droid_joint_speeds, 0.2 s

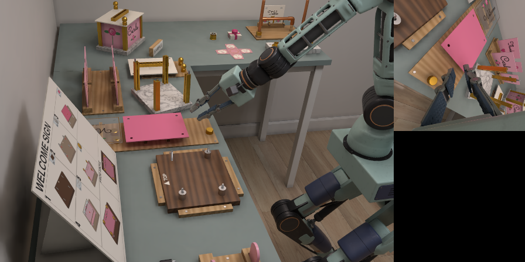R joints 28 7 18 130 90 -13 10, 541 -158 88, 63 -32 -71, 64 -31 70, 23. Torso joints 187. Base. Camera 823 893 761, -21 -80 -57, -97 21 6

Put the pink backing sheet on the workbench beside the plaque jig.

[-0.11, 0.06, 0.01, 0.11, -1.00, -0.26, 1.05, 0.83, 0.000, 0.000, 0.000, 0.00]
